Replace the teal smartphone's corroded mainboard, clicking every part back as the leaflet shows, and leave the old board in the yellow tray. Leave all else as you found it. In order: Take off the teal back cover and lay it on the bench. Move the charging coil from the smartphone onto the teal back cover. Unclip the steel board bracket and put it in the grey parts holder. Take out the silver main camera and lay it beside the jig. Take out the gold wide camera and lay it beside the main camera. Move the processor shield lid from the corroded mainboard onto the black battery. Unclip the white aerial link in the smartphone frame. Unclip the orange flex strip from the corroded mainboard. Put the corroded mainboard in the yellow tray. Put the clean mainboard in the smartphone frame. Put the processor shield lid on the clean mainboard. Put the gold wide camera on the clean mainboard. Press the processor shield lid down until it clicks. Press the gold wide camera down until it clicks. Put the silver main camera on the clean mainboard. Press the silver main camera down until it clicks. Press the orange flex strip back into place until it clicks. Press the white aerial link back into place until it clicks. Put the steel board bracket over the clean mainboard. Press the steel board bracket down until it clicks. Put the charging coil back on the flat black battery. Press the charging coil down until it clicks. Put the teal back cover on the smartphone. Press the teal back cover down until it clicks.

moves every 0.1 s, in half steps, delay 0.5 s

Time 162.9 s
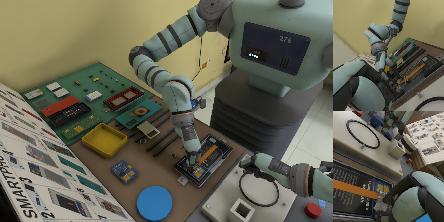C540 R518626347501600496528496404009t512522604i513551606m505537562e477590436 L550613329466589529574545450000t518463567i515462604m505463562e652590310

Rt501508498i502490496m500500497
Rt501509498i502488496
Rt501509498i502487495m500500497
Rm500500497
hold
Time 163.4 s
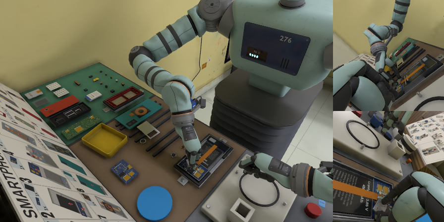C540 R518626347501600496528496404009t512522604i513549607m505537562e477590436 L550613329466589530574545450000t518463567i515462604m505463562e652590310

Rm500500497
hold
hold
R499498504m500500498
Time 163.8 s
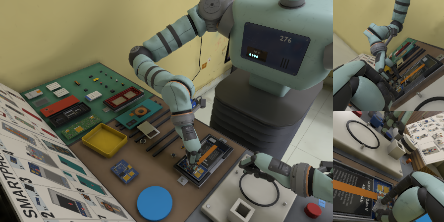C540 R518626347501600496528496404005t513524604i514548606m505537558e477590436 L550613329466589529574545450000t518463567i515462604m505463562e652590310

R499496504
R501492502
R501490502m500501498 L501496504
R501490504
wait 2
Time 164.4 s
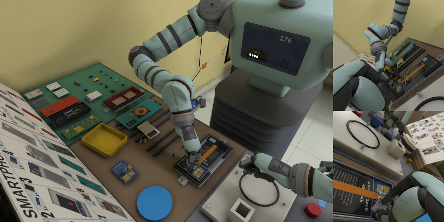C540 R518625347501600496528496404006t513524604i514548606m506537554e476590436 L550613329466589530574545450000t518463567i515462604m505463562e652590310

hold
R509494502500492500500
R520488503500482500500
R528490502500474500500
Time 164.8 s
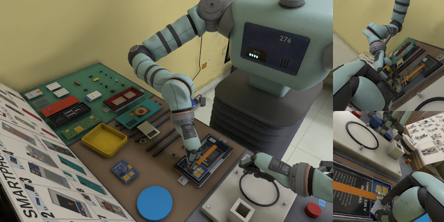C540 R518624347501600496528496404006t513523604i514547605m506538553e476589436 L550613329466589529574544450000t518463567i515462604m505463562e652590310

R534496503500468500500
R534498503500464500500
R532498503500464500500t501505499
R532498503500466500500t500498502i499506503m500498510
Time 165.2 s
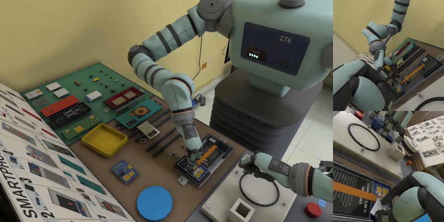C540 R519624347501600496532496405007t511523604i514547605m506538553e476589435 L550613329466589529574544450000t518463567i515462604m505463562e652590310

R521496502499478498500t500500502i499504503
R507496502t499502501i499502502
R501496502500500500500t500505500
Rt500506500
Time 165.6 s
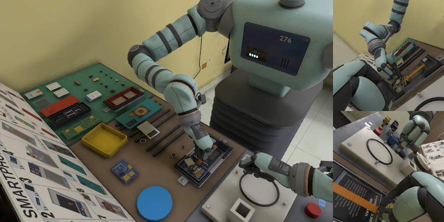C540 R527623347502600497557496418000t513529603i515539602m506538553e477587431 L550613329466589529574544450000t518463567i515462604m505463562e652590310

Rt500505500
Ri500501500
Rt500496501i499509502
Rt500481503i499520503
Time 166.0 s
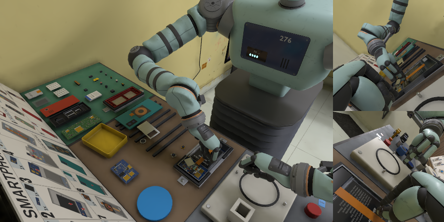C540 R530623347503600497565496424000t513530605i514543605m506536562e477587429 L550613329466589529574545450000t518463567i515462604m505463562e652590310

Rt501472502i498535501
Rt501466499i500534498
Rt501475497
Rt500480496i501515496
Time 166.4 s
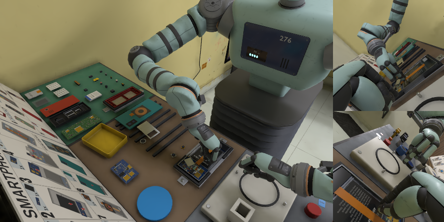C540 R530623347503600497564496424000t513533605i514544606m505536562e477587429 L550613329466589529574544450000t518463567i515462604m505463562e652590310

hold
hold
hold
hold
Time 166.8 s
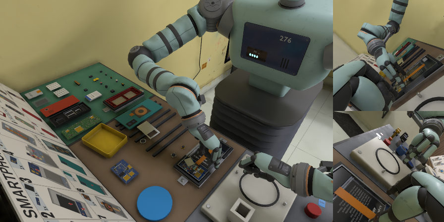C540 R530623347503600497564496424046t513500606i513581606m506536562e477587429 L550613329466589529574544450000t518463567i515462604m505463562e652590310

hold
hold
R494496502500514500500t499506501i499499500
R486494502500528500500t500510499i500494497
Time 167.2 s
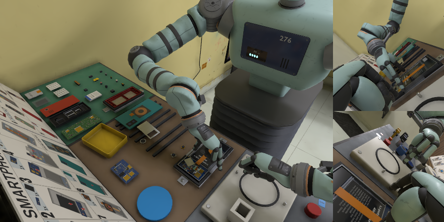C540 R530623347503600497564496424058t513490603i513585605m506536562e477587429 L550613329466589529574544450000t518463567i515462604m505463562e652590310

R483494505500534500500t500513495i500489491
R483494505498536501500t500513488i500491489
R484494503498536501500t500511488i500491488
R484494503500536500500t500511491i500490493
R484496503500536500500t501511496i501489496
R484496503501536502500t501510499i501491499
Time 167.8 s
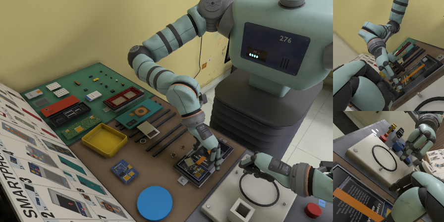C540 R528623347502600497556496417052t513494604i513582606m506536562e477587430 L550613329466589530574545450000t518463567i515462604m505463562e652590310

R486496502501536502500t501505500
R488498503500536500500t500501500i501496500
R490498503500536500500
R492498502500536500500t500500499
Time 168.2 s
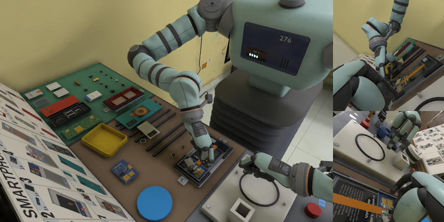C540 R524622347502600496531496405030t513510592i513568593m506536562e476587433 L550613329466589530574544450000t518463567i515462604m505463562e652590310

R492500502500536500500t500503499i500499500
R493500504500536500500t500501499i500498499
R493498504501536502500t500503499i500495498m500500498
R492498502501536502500t500500501i499500500m500501500
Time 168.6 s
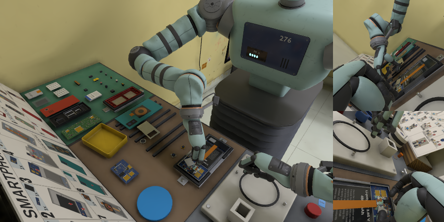C540 R521622348500600496501496400017t514518591i514559592m506536562e477590432 L550613329466589530574544450000t518463567i515462604m505463562e652590310

R492498502500536500500t500502500i500499500m500500499
R493500504500536500500i499503501m500500501
R493500504500534500500t500501500
R492498502501532502500
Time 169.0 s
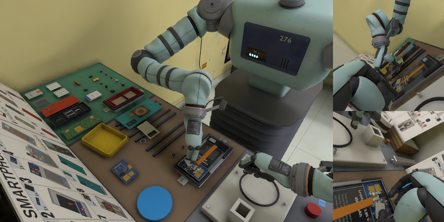C540 R519622348500600497476497403014t514520590i515557591m506536562e479592431 L550613329466589529574544450000t518463567i515462604m505463562e652590310

R494498502501520502500
hold
hold
R502502501500514500500
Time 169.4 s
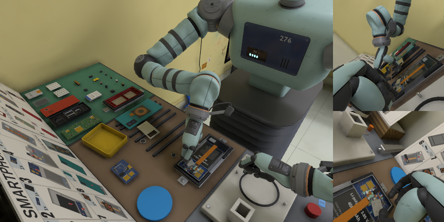C540 R517623348499600497451497413012t514521590i514556591m506536562e482594427 L550613329466589529574544450000t518463567i515462604m505463562e652590310

R502506501502528499500
R504508501502532499500
R504508501500534500500
R502508501500536500500
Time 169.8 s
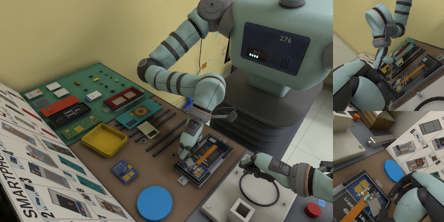C540 R516623348498600497438497422013t514521590i514558591m506536562e485596425 L550613329466589530574545450000t518463567i515462604m505463562e652590310

R502508501500534500500
R504510501500528500500e532520487
R502508501500522500500e526514488
R501508504500514500500e513508494
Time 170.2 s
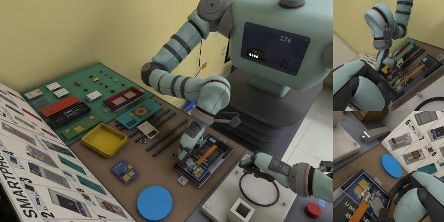C540 R516625348498600499426498433013t514521591i514558591m506536562e489599422 L550613329466589529574544450000t518463567i515462604m505463562e652590310

R501508504
hold
R501500504
hold
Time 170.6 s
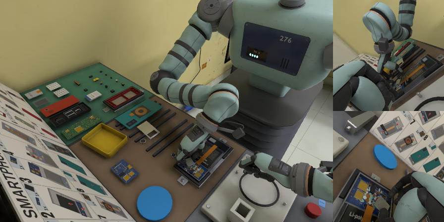C540 R517628347499600499411499455013t514521591i514558591m506536562e499606418 L550613329466589529574544450000t518463567i515462604m505463562e652590310

hold
R498498501500496500500
R498498501500494500500t501499501
R498498501500492500500
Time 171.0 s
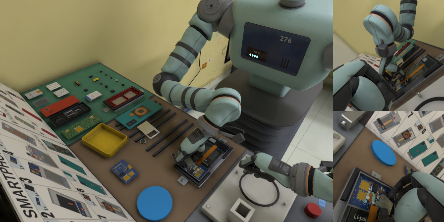C540 R517629347499600499409499459013t514522590i514558591m506536562e499606418 L550613329466589529574545450000t518463567i515462604m505463562e652590310

R498498499500492500500
R498498499498490501500
R498498499498488501500t500499501
R498498499500488500500
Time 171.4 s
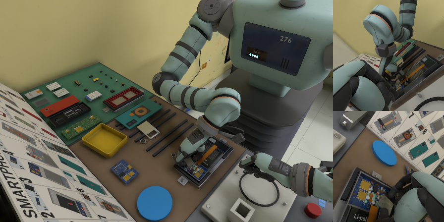C540 R517629347499600499409499458013t514522590i514558591m506536562e498606418 L550613329466589530574545450000t518463567i515462604m505463562e652590310

R498498499500490500500
R498498501500494500500i500501501
hold
R501498502
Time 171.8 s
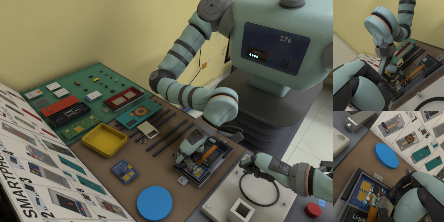C540 R516629347499600499413498451013t515521590i514557591m506536562e496604418 L550613329466589529574545450000t518463567i515462604m505463562e652590310

hold
Rt500501499
Ri500502501
R501498504500504500500
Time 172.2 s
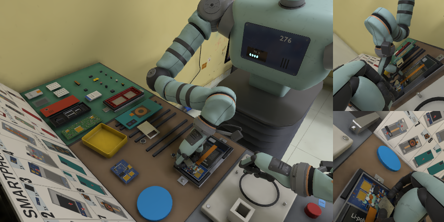C540 R516629346498600499415498447013t515520591i514557591m506536562e493602419 L550613329466589529574545450000t518463567i515462604m505463562e652590310

R502500506500510500500
R502500506500510500500
R502502506500508500500i499502501
R502502506
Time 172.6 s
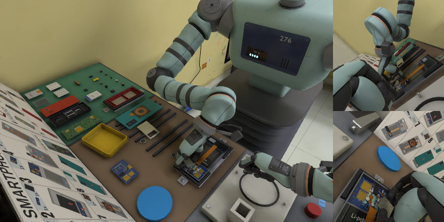C540 R516629346498600499415498447013t515521591i514557591m506536562e493602419 L550613329466589529574545450000t518463567i515462604m505463562e652590310

R502500506500502500500
Rt499499501
hold
Rt499502501i500497500
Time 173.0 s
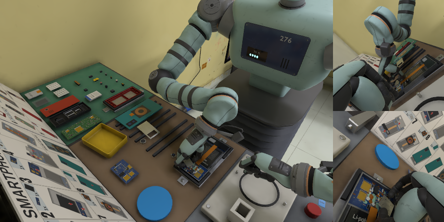C540 R516629346498600499412498452013t515521590i515558592m506536562e495603418 L550613329466589530574545450000t518463567i515462604m505463562e652590310

Rt500504501i501495500
Ri501494500
Rt500503500i501494499
Rt500499499i500499499
R501502502t500501499i501497498m500500499
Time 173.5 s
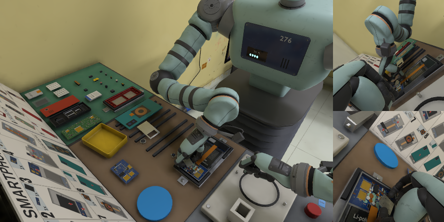C540 R517629347498600499412497453012t515522590i514558592m506536562e496604418 L550613329466589530574545450000t518463567i515462604m505463562e652590310

Rt500502499i501496498m500500497
Rt500503499
Rm500500497
Rm500500497
hold
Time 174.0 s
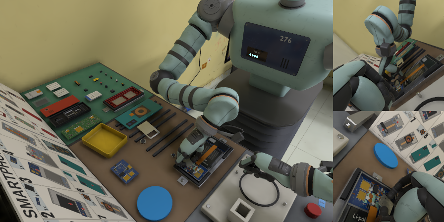C540 R516629347498600499412497453009t515524590i515555592m506536562e496604418 L550613329466589530574545450000t518463567i515462604m505463562e652590310

hold
R501496504m500500498
R501494504
R501488502
R501484502t500505498i500495498m500501498
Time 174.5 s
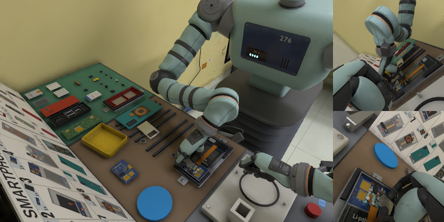C540 R516629347497600498412497453009t515524590i515554591m506536557e496604418 L550613329466589529574545450000t518463567i515462604m505463562e652590310

hold
hold
hold
R514494504500492500500
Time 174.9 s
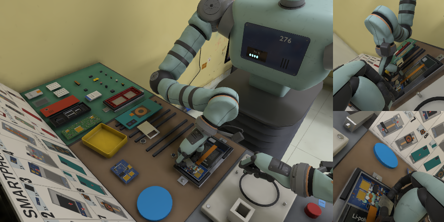C540 R516629347498600499412497453009t515524590i515554591m506536556e496604418 L550613329466589530574545450000t518463567i515462604m505463562e652590310

R529490506500484500500t501505498m500500499e496492495
R540492507500480500500e496490495
R544496508500476500500
R544498508500476500500
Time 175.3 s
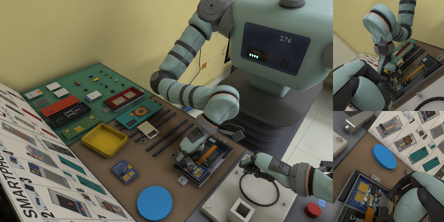C540 R516628347498600499412497453009t514524590i515554591m506537554e497604418 L550613329466589529574545450000t518463567i515462604m505463562e652590310

R542498509499476498500
R533500507499482498500
R520502505500488500500
R509506504
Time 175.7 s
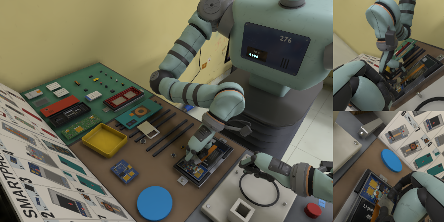C540 R524627348498600499420497440009t515524590i515554591m506537553e496603417 L550613329466589530574545450000t518463567i515462604m505463562e652590310

R503506503
hold
hold
Rt500503499i501496499
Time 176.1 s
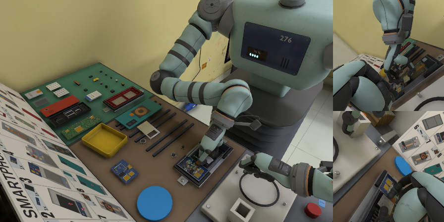C540 R531628349498600498429497430009t515524590i515554591m506537553e497603417 L550613329466589530574545450000t518463567i515462604m505463562e652590310

Rt500501500i500499500
Rt500499500i500501500
Rt500498500i500502500
Rt500497500i500503500
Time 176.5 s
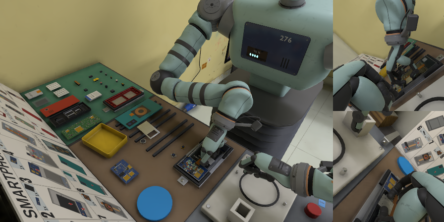C540 R532629349498600498429497430009t515524590i515554592m506537553e497603417 L550613329466589530574545450000t518463567i515462604m505463562e652590310

Rt500498500
Rm500499502
hold
Rm500500502
Rm500500504
Rt499500500m500500505
hold
R501492502m500500503
R499484502500498500500m500500502
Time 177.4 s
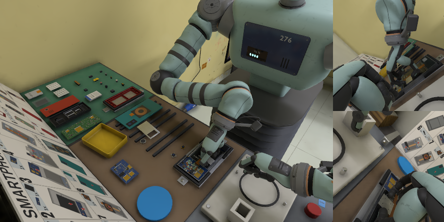C540 R532629349498600498429497430013t515521590i515557592m506537555e497603417 L550613329466589530574545450000t518463567i515462604m505463562e652590310

R497476503500492500500m500500502
R497474503500486500500
R495482504500476500500
R492490502499468498500
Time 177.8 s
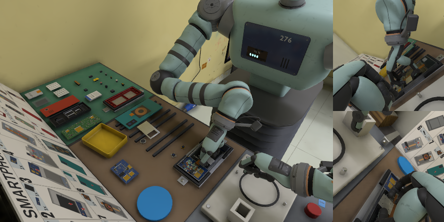C540 R532628349498600498429497430013t514521590i515557592m506537560e497603417 L550613329466589530574545450000t518463567i515462604m505463562e652590310

R490492503498464499500
R490492503498464501500
R490494503500464500500e464472525
R490494501499464498500e466474526
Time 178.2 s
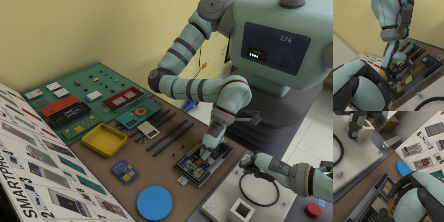C540 R531624349498600498437497422013t514521590i515557592m506536562e493600417 L550613329466589530574545450000t518463567i515462604m505463562e652590310

R490494503498464499500e470478527
R490494503498464499500
R490494503499464498500
R490494503500464500500
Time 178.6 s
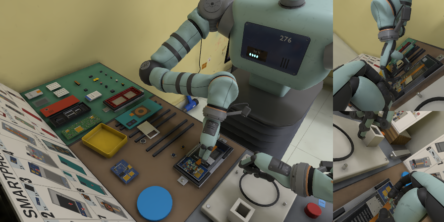C540 R529624349498600497458497409013t514521590i515557592m506537562e487596421 L550613329466589530574545450000t518463567i515462604m505463562e652590310

R490494503500464500500
R488494501499464498500
R488494501498464499500
R490494503498464501500
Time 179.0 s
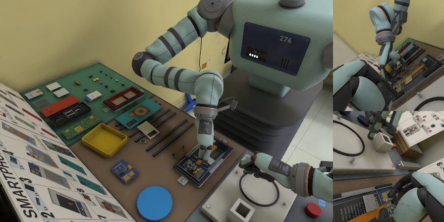C540 R527623349500600496488496401013t514521590i515557592m506537562e479590428 L550613329466589529574545450000t518463567i515462604m505463562e652590310

R490494503500464500500
R490494501499464498500
R490494501498464501500
R490496503498464501500
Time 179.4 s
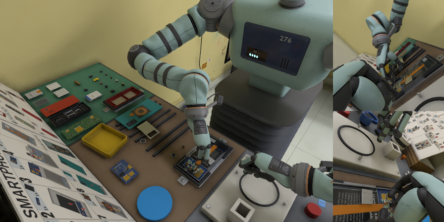C540 R524622349501600496515496401013t514521590i515557592m506537562e475586433 L550613329466589529574545450000t518463567i515462604m505463562e652590310

R490496503500464500500
R490494501500464500500
R492492500498466499500
R494494502498470499500
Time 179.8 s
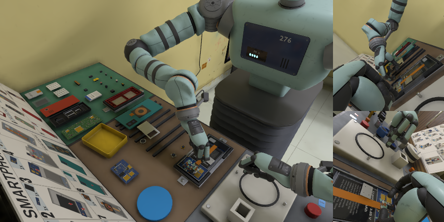C540 R522622348502600496542495409013t514521590i515557592m506537562e473582434 L550613329466589529574544450000t518463567i515462604m505463562e652590310

R497496503500482500500
hold
hold
R501498502
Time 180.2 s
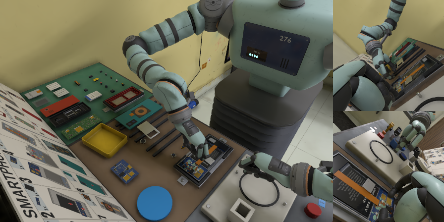C540 R520621348503600496562495422013t514521590i515557592m506537562e472580434 L550613329466589529574544450000t518463567i515462604m505463562e652590310

R501498502501500502500
hold
hold
Rt500505500i500495500 L497500518500496500500
L492504538500492500500
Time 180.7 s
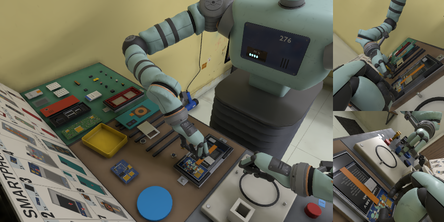C540 R520621348504600496570494429013t514521590i515557592m506537562e473579433 L550613329466589529574544450000t518463567i515462604m505463562e652590310

Ri500495500 L486510560500486500500
L483516578499482498500
Ri500498500 L480518589498480499500e484536515
Rt500501500 L477516594498480501500e474562532
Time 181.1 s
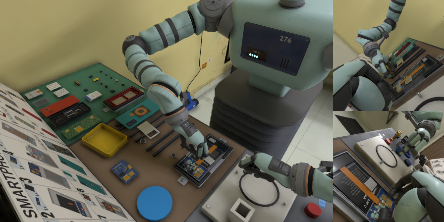C540 R519621348503600496570495429012t514522590i515556592m506537562e473579433 L549614331466589529575544451000t518463567i515462604m505463562e652590311

Rt501500500i500497499 L479514592501480502500e469580551
Rt501506497i501492496m500500499 L482516580501480502500
Rt501500500i500499500m500500501 L488522551498486501500
Rt500500501i500502501 L495526524498494501500
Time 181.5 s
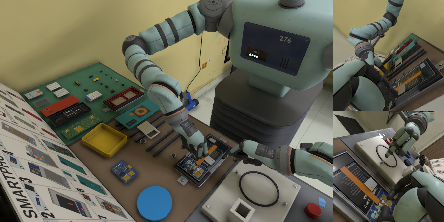C540 R520621349503600496570495429005t514526590i515552592m506536562e473579433 L546617343464590525580543459000t518463567i515462604m505463562e652592311

L500522508
L501514502
L501508502
R499498502 L502506501
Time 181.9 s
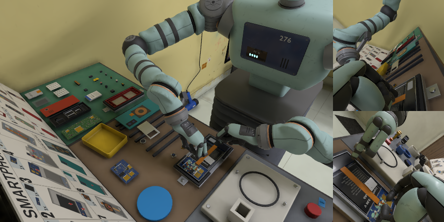C540 R519621349503600496570495429000t515529589i516547590m506536561e473579433 L542621361460590520585544471000t518463567i515462604m505463562e646608322

R494508508500498500500 L502510501
R489520512500496500500 L501514502i499498501
R485524515500496500500 L501518502
R484524515500496500500 L498520501i499498501
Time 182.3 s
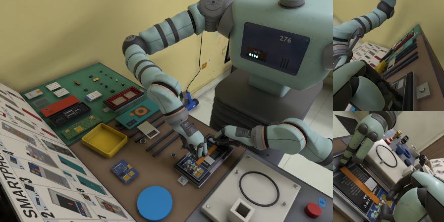C540 R519621348503600496570495429003t515528591i515550592m506536563e473579433 L541626363460590519585544472000t518463567i515462604m505463562e646613327

R490514507 L496522501
Li500501500
R498498501 Li499500500
hold
